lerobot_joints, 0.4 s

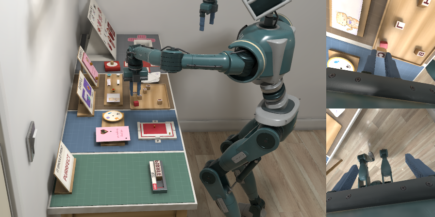R joints 122 42 -93 108 -61 100 -111, 382 -153 304, 0 0 -100, 0 -100 0, 110. L joints 103 50 -116 86 99 -75 -16, 518 313 80, 1 0 -100, -76 -66 -1, 21. Torso joints 350. Base. Camera -454 1845 1069, 41 -76 -51, -87 -49 4
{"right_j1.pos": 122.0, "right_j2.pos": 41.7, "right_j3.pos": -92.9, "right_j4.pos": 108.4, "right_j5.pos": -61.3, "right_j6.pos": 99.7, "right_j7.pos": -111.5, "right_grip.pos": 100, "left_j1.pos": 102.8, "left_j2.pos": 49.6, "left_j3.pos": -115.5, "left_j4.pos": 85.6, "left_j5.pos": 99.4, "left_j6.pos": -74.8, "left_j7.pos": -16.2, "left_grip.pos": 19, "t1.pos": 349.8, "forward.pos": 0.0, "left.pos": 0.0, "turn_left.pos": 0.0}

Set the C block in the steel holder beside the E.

{"right_j1.pos": 122.1, "right_j2.pos": 41.7, "right_j3.pos": -92.9, "right_j4.pos": 108.4, "right_j5.pos": -61.3, "right_j6.pos": 99.7, "right_j7.pos": -111.4, "right_grip.pos": 100, "left_j1.pos": 106.8, "left_j2.pos": 68.5, "left_j3.pos": -116.2, "left_j4.pos": 98.4, "left_j5.pos": 94.4, "left_j6.pos": -78.6, "left_j7.pos": -22.3, "left_grip.pos": 12, "t1.pos": 349.7, "forward.pos": 0.1, "left.pos": 0.0, "turn_left.pos": 0.0}
